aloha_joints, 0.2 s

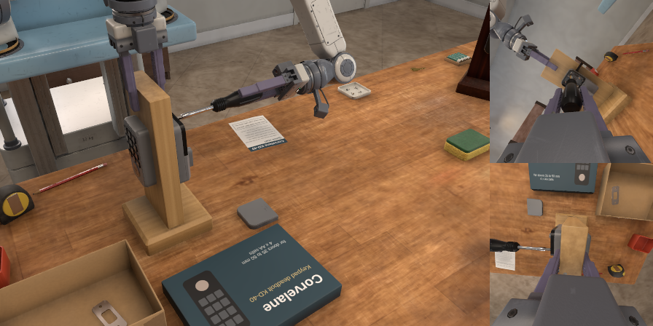R joints -25 30 87 0 62 24, 708 10 285, 0 0 -100, 1 -100 0, 35. L joints 33 67 85 60 105 153, 687 204 224, 0 -100 0, -63 0 -78, 33. Torso joints 726. Camera 1365 -193 649, -69 41 -60, 52 86 -1
[0.573, 1.161, 1.490, 1.055, 1.827, 2.676, 0.41, -0.428, 0.531, 1.525, 0.000, 1.087, 0.416, 0.44, 0.726]

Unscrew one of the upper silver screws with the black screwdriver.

[0.575, 1.165, 1.486, 1.054, 1.826, 2.002, 0.29, -0.431, 0.541, 1.529, 0.001, 1.075, 0.430, 0.31, 0.726]
